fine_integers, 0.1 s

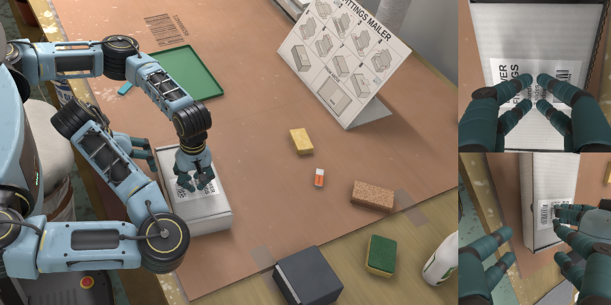R 339 -12 175, 53 2 -85, 85 3 53, 50, tips 18 -33 131, 19 33 131, -19 33 131, -19 -33 131. L 473 -7 85, 5 1 -100, -100 -3 -5, 4, tips 19 10 131, 19 -10 131, -19 -11 132, -19 10 131. Base. Camera 270 -739 1061, 24 62 -75, 96 -28 8
33867,-1182,17458,18748,19419,5534,5034,1835,-3328,13140,1857,3326,13124,-1857,3322,13101,-1857,-3309,13124,47327,-685,8490,-22291,21550,-536,369,1868,985,13132,1857,-1004,13113,-1857,-1059,13154,-1857,988,13132,0,0,0

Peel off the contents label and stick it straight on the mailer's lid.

33857,-1174,17425,18748,19419,5533,5032,1835,-3347,13142,1857,3321,13122,-1857,3360,13104,-1857,-3345,13127,47305,-691,7396,-22295,21566,-521,346,1867,938,13072,1857,-987,13079,-1857,-984,13124,-1857,1020,13120,2,-13,-2
